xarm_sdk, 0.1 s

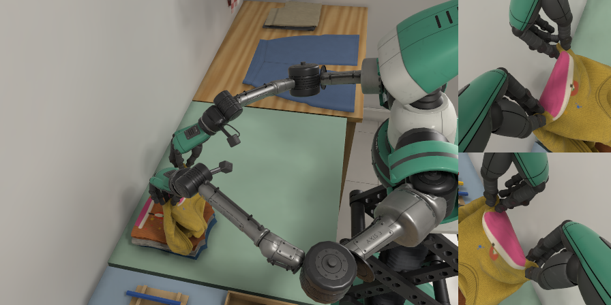R 641 82 227, 22 0 -98, 82 54 18, 2, tips 13 38 125, 22 54 126, 4 55 127, -13 47 121, -27 49 110. L 645 197 223, 21 -1 -98, -69 70 -16, 0, tips 15 -36 125, 20 -51 126, 5 -51 125, -13 -47 122, -28 -49 109. Base. Camera 312 877 1067, 18 -71 -68, -98 -19 -6
right.set_servo_cartesian([640.7, 82.1, 226.5, 169.3, 7.0, 121.8])
right.set_gripper_position(14)
right.move_thumb(12.6, 37.7, 125.2)
right.move_index(21.6, 53.9, 126.5)
right.move_middle(3.8, 54.8, 127.4)
right.move_ring(-12.6, 47.2, 121.4)
right.move_little(-27.2, 48.6, 109.7)
left.set_servo_cartesian([644.5, 197.0, 223.2, -170.8, 8.2, -134.2])
left.set_gripper_position(0)
left.move_thumb(15.1, -36.4, 125.3)
left.move_index(19.5, -51.0, 125.7)
left.move_middle(4.8, -51.1, 125.5)
left.move_ring(-12.8, -47.1, 122.0)
left.move_little(-27.9, -49.1, 109.2)
base.move(0.0, 0.0, 0.0)

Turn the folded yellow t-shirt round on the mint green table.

right.set_servo_cartesian([635.9, 82.0, 241.0, 169.7, 7.1, 121.4])
right.set_gripper_position(0)
right.move_thumb(19.2, 71.5, 109.8)
right.move_index(19.3, 34.1, 117.6)
right.move_middle(4.8, 41.6, 120.5)
right.move_ring(-12.6, 47.1, 121.4)
right.move_little(-27.1, 48.5, 109.7)
left.set_servo_cartesian([639.8, 197.1, 236.7, -171.1, 8.0, -134.5])
left.move_thumb(18.5, -70.2, 109.7)
left.move_index(19.5, -32.4, 117.7)
left.move_middle(4.9, -42.8, 121.2)
left.move_ring(-12.8, -47.0, 122.0)
left.move_little(-27.7, -49.3, 109.2)
base.move(0.0, 0.1, 0.0)
